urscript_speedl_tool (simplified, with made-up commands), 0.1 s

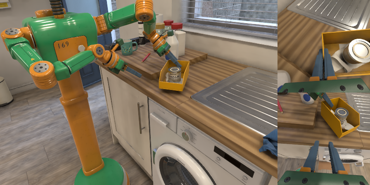R -36 356 796, 62 65 44, 57 1 -82, 28. L 186 379 921, 64 72 -24, -37 1 -93, 2. Camera 457, -3 50 87, 100 7 0

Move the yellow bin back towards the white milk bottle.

right: speedl(in_tool([0.000, 0.000, 0.000, 0.00, 0.00, 0.00]), a=5)
right: rq_move(165)
left: speedl(in_tool([-0.009, -0.050, -0.005, 0.46, -0.01, -0.50]), a=5)
left: rq_move(255)
